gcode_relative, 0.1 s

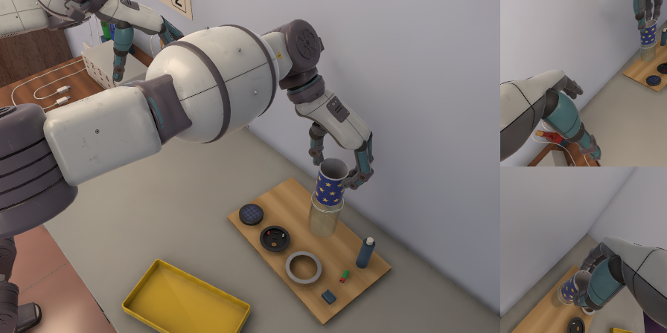R 953 -398 211, 0 1 -100, 49 -87 -1, 50, tips 22 21 153, 30 92 154, 6 92 154. L 693 -26 275, 0 0 -100, -100 0 0, 119, tips 21 14 152, 30 -130 154, 6 -130 154. Camera 588 -840 809, 26 62 -74, 92 -39 0

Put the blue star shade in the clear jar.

T1 G91 G1 X0.6 Y0.2 Z-2.4 A0.0 B0.0 C0.0 S35.5
